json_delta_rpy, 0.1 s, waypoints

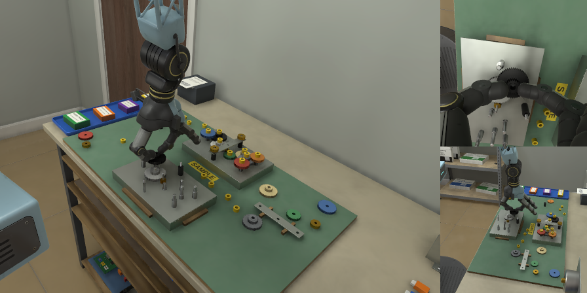R 585 101 83, 1 11 -99, 100 -10 0, 12, tips 0 -20 158, 30 123 159, 0 16 160, -30 123 158. Camera 47 -420 596, 72 44 -54, 57 -82 10

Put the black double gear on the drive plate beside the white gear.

{"arm": {"position": {"x": 0.3, "y": -0.1, "z": -9.7}, "grip": 0.00, "thumb": {"thumb_x": 0.0, "thumb_y": 5.8, "thumb_z": -3.0}, "index": {"index_x": 0.0, "index_y": 0.3, "index_z": -0.2}, "middle": {"middle_x": 0.0, "middle_y": -8.4, "middle_z": -4.5}, "ring": {"ring_x": 0.0, "ring_y": 0.3, "ring_z": -0.3}}}
